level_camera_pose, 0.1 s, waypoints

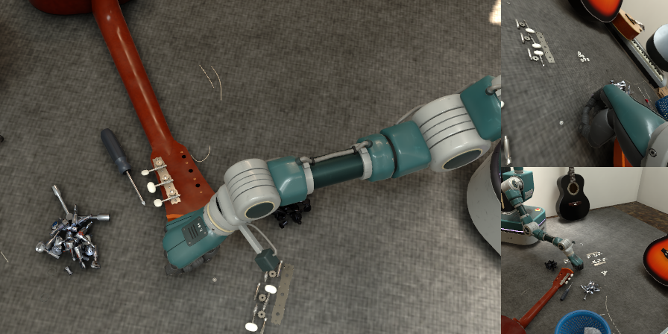R -22 995 326, 0 100 0, -91 0 -41, 0, tips 17 41 104, 19 51 108, 7 45 64, -10 43 57, -22 42 52. Camera 1004, 7 88 46, 100 -8 0
R494749332500600500409500459000t500500500i500500500m500500500r500500500l500500500

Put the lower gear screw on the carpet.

R495748332500600500409500459000t500493502i499508499m500498507r500497504l500499503
